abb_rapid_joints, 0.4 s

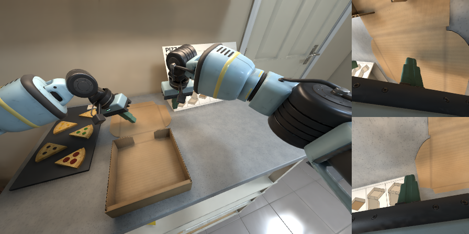R joints 130 1 -86 57 -96 82 -146, 662 30 69, 28 12 -95, -37 93 1, 0. L joints 117 50 -76 98 93 -71 41, 597 202 38, 27 -41 -87, 15 91 -39, 0. Torso joints 329. Base. Head 3 39. Camera 225 4 360, 78 4 -63, 5 -100 0
T_ROB_R: MoveAbsJ [129.5,1.4,-85.8,56.8,-96.2,82.5,-145.6], vmax, fine, tool0;
T_ROB_R: g_MoveTo 0.0;
T_ROB_L: MoveAbsJ [116.8,50.2,-76.0,97.7,92.9,-70.9,41.2], vmax, fine, tool0;
T_ROB_L: g_MoveTo 0.0;
Set_torso [328.6];
Set_base [0.0,0.0,0.0];
Set_head [2.8,39.0];

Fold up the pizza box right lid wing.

T_ROB_R: MoveAbsJ [124.8,2.4,-88.0,58.8,-99.0,77.8,-143.6], vmax, fine, tool0;
T_ROB_L: MoveAbsJ [114.1,49.9,-76.6,97.3,91.1,-68.5,40.5], vmax, fine, tool0;
T_ROB_L: g_MoveTo 0.2;
Set_base [-0.1,-0.1,0.0];
Set_head [2.7,38.9];
